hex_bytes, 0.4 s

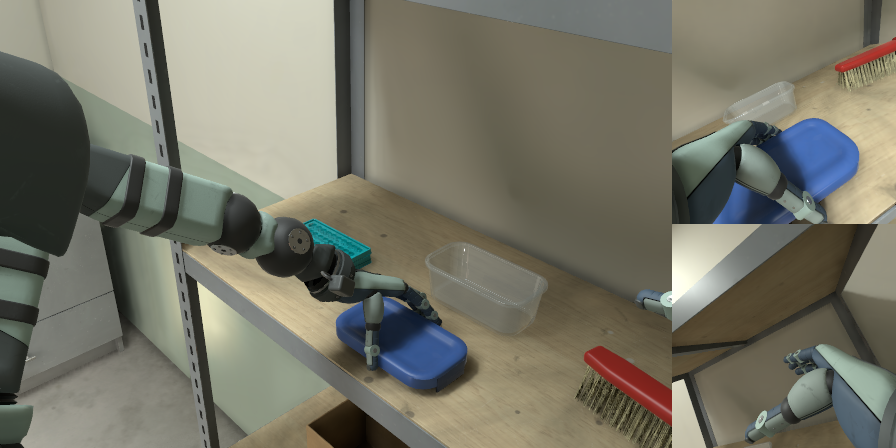R 249 263 410, -38 5 92, 86 -35 38, 81, tips 13 -10 103, 18 89 104, 3 90 105, -11 90 102. L 74 563 707, 36 88 -32, -75 7 -66, 81, tips 14 16 101, 18 -95 101, 3 -94 103, -10 -97 98. Camera 582, -1 48 87, 100 2 0

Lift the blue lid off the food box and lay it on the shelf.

7FC8058028008008000008008008008008008008008008008008008008008008008008008000007FF8637D08067A47D08027CF7EF7FF7D97ED
